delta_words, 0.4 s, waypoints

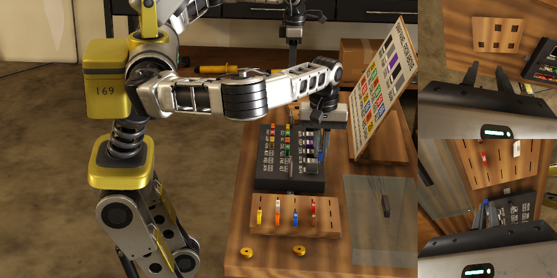R 266 775 1441, 1 100 0, -99 1 11, 8. L 257 745 1986, 0 100 0, -11 0 -99, 39. Base. Camera 913, 0 46 89, 100 0 0

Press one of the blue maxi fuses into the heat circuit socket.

R left 73 up 1 away 133 tipaway 0 close 8 L right 0 B500500500
